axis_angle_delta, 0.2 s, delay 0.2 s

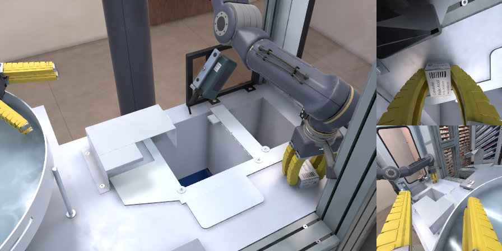R 519 -278 219, 50 85 -18, 77 -53 -35, 110. L 734 248 11, -8 1 -100, -11 -99 0, 44. Camera 1181 -201 696, -69 25 -68, 34 94 0

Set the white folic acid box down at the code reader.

right position: 0.0 0.0 0.0
left position: 0.0 0.0 -0.1; rotation: -0.51 -0.34 -0.79 0.1; gripper: 7.5
